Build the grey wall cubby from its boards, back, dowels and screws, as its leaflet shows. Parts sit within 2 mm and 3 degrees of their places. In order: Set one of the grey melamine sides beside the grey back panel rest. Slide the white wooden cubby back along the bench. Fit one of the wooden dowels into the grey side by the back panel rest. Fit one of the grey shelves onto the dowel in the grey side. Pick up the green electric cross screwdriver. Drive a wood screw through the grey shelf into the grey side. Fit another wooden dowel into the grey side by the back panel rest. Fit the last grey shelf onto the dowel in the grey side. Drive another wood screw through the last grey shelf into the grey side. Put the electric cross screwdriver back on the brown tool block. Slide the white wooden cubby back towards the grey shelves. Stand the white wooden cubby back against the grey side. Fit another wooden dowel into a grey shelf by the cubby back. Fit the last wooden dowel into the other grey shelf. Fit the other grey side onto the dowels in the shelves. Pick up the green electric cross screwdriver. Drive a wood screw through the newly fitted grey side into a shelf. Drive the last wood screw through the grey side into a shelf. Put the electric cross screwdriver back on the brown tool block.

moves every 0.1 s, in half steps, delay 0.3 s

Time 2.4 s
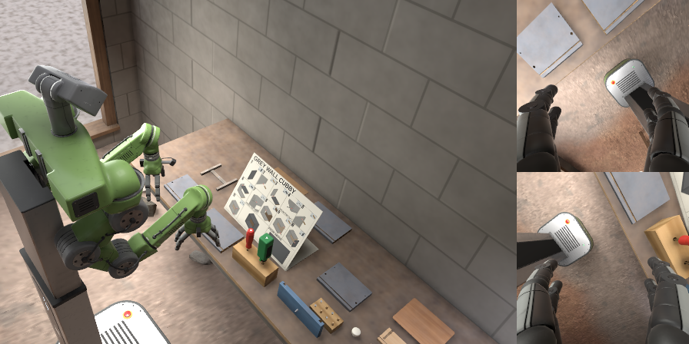C542 R470832518498600508598500518126t518426647i518574647m482574647r482426647e416800468 L421832587505600495503495400126t518574647i518426647m482426647r482574647e360799549

L499498498 B496562500
B496559500
B497556499
B497553499
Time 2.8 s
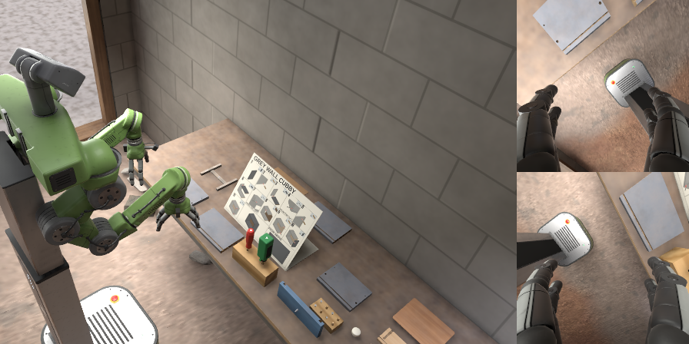C542 R449832538498600508598500518126t518426647i518574647m482574647r482426647e396800489 L401832607505600495503495400126t518574647i518426647m482426647r482574647e340799570

B497549500
B497546500
B498541500
B498537500
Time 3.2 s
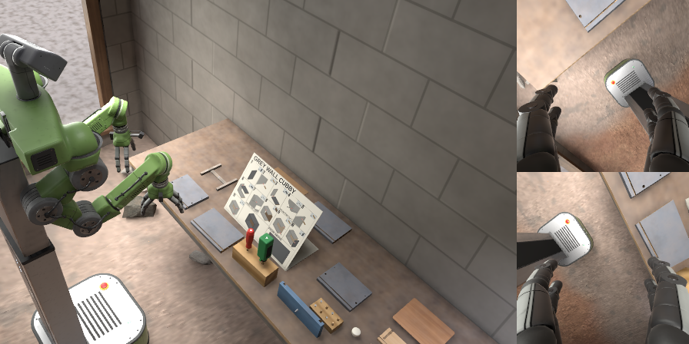C542 R432832555498600508598500518126t518426647i518574647m482574647r482426647e378800507 L383832624505600495503495400126t518574647i518426647m482426647r482574647e322799587

B498532500
B498528500
B499523500
B499517500
